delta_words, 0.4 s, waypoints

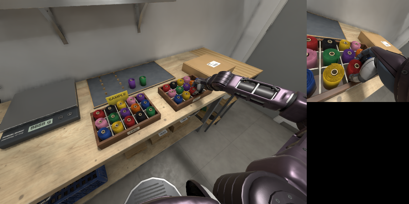R 237 392 460, -26 95 17, 22 -12 97, 40, tips 12 12 104, 21 65 105, 5 65 106, -9 36 47, -18 35 42. Base. Camera 460, 0 73 68, 100 0 0

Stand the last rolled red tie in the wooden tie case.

R down 10 close 15t501516497i499493499m500493498r500500500l500500500 B500500500
